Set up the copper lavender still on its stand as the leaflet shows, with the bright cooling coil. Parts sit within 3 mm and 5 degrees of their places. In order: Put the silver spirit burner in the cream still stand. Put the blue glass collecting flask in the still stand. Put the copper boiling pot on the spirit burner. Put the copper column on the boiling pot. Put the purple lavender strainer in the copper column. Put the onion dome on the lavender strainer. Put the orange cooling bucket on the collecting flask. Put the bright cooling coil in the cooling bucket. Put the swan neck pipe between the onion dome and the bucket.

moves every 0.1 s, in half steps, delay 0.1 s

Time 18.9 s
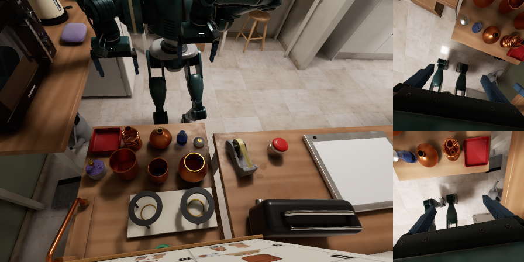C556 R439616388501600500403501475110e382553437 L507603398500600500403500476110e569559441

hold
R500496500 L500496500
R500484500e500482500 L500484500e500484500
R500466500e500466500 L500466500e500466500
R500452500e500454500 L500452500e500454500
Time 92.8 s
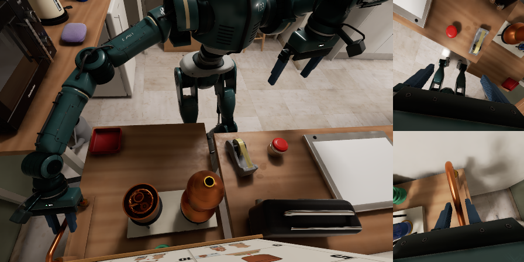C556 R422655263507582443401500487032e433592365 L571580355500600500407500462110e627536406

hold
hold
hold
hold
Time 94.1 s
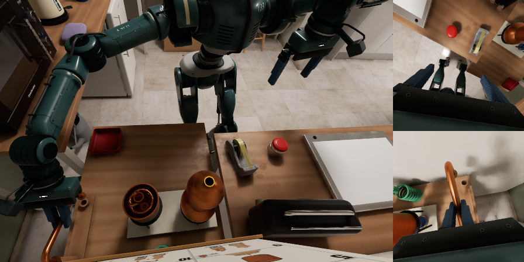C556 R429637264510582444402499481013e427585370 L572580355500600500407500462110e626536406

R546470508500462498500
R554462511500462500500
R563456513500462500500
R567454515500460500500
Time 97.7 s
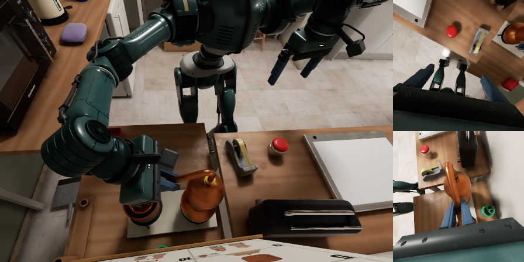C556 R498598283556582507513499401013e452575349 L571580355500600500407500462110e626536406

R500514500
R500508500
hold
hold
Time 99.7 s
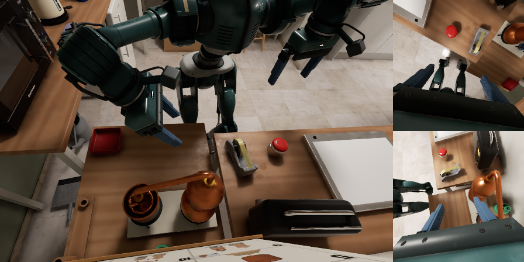C556 R497586312556583506513498401069e432575365 L571580355500600500407500462110e626536406

R499502526
R499502514
R500500508
hold
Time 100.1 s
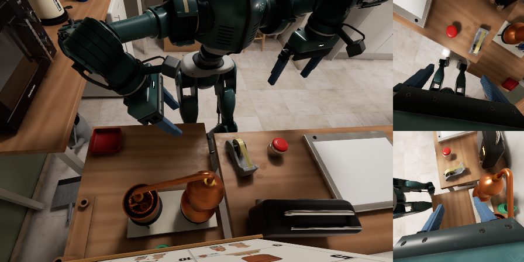C556 R496586317556582506513499401069e428576369 L571580355500600500407500462110e626536406

R500500502
hold
hold
hold
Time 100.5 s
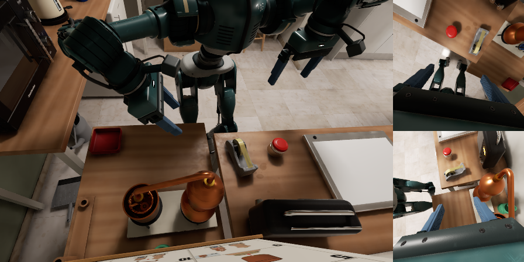C556 R496586318556582506513499401069e427576369 L571580355500600500407500462110e626536406

hold
hold
hold
hold
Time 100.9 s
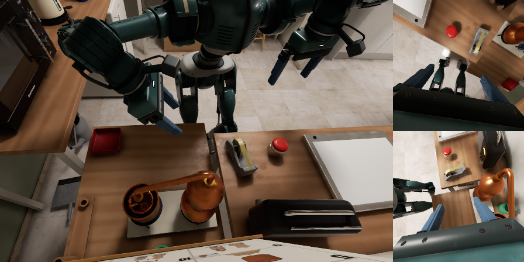C556 R496586318556582506513499401069e427576369 L571580355500600500407500462110e626536406

done
